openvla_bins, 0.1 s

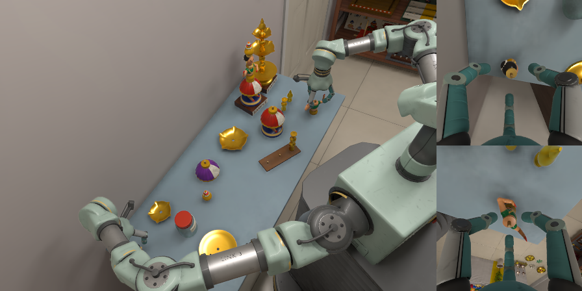R 405 -190 1272, 12 57 81, 62 -68 39, 50, tips 0 -32 147, 28 16 147, -29 17 147. L -287 319 996, 12 58 81, 98 -20 0, 74, tips 0 46 147, 39 -22 147, -39 -22 146. Base. Camera 1048, -11 -57 -81

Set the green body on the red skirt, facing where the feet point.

129 132 135 128 128 128 49 128 131 128 125 126 128 131 127 128 128 128 128 128 128 128 134 128 128 128 128 128 128 128 128 128 128 128 128
